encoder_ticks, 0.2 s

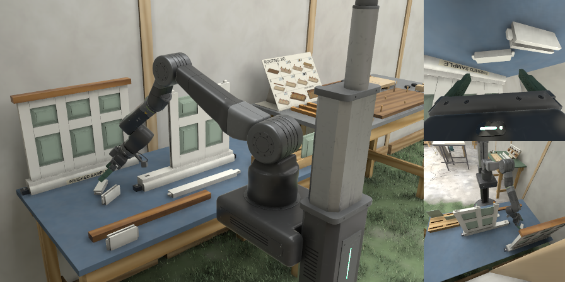R joints -9 78 49 62 32 91, 797 191 79, 46 54 -70, -76 65 0, 110. Torso joints 519. Base. Camera -674 817 821, 73 -58 -37, -63 -78 0
1946,2934,2600,2756,2408,3078,110,519,0,0,2048

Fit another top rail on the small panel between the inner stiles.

1946,2949,2591,2763,2406,3069,110,519,0,0,2048
